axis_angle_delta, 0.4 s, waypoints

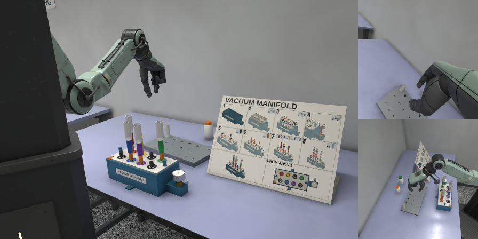R 492 -480 273, 3 -3 -100, 67 -74 5, 21, tips 20 28 148, 20 84 150, 8 52 90, -13 48 80. Base. Camera -722 -107 545, 88 -35 -31, -39 -92 -6

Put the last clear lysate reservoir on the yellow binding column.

position: 6.2 -6.1 -3.3; rotation: -0.24 -0.13 -0.96 4.3; thumb: 0.0 0.0 0.0; index: 0.0 0.0 0.0; middle: 0.0 0.0 0.0; ring: 0.0 0.0 0.0
base: 0.0 0.0 0.0
